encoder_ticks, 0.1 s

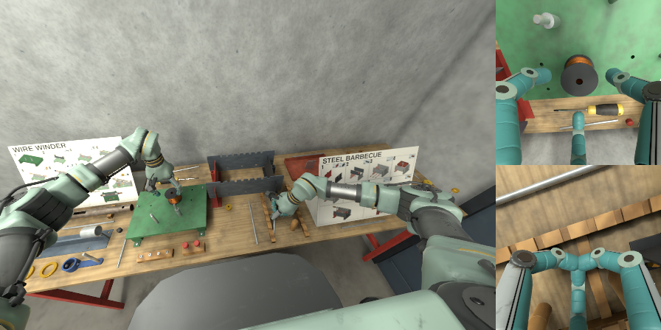R joints 52 49 -84 101 -129 60 -96, 451 -190 832, 12 36 -93, 67 -71 -18, 0, tips 0 -6 130, 4 3 130, -7 4 130. L joints 68 33 -72 77 -145 111 120, 571 233 953, -1 0 -100, -42 91 1, 76, tips 0 46 147, 40 -23 147, -40 -23 146. Torso joints 487. Base. Camera 106 -14 1523, 68 -11 -72, -16 -99 0
2636,2606,1091,3197,584,2730,959,0,0,-6,130,4,3,130,-7,4,130,2819,2428,1225,2928,400,3310,3413,76,0,46,147,40,-23,147,-40,-23,146,487,0,0,2048

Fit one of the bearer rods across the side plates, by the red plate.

2657,2621,1094,3234,585,2755,969,19,0,12,114,-21,-12,102,16,-9,104,2819,2429,1225,2930,400,3310,3413,76,0,46,147,40,-23,147,-40,-23,146,487,0,0,2048
